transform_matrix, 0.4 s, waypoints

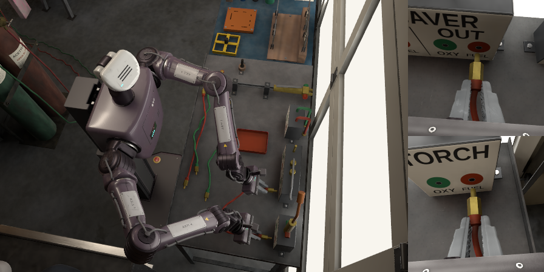R 590 -306 57, 60 -1 -80, -1 -100 0, 13. L 595 -108 58, 61 0 -79, -2 -100 -1, 13. Base. Camera 528 -597 1493, -14 43 -89, 98 19 -7
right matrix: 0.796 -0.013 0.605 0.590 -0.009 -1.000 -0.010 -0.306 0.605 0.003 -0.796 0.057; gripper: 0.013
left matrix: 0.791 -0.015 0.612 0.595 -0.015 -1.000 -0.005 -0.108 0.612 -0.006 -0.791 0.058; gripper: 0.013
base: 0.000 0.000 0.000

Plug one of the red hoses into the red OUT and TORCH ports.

right matrix: 0.797 -0.013 0.604 0.592 -0.009 -1.000 -0.010 -0.304 0.604 0.003 -0.797 0.056; gripper: 0.000
left matrix: 0.791 -0.015 0.611 0.596 -0.015 -1.000 -0.005 -0.107 0.611 -0.005 -0.791 0.059; gripper: 0.000
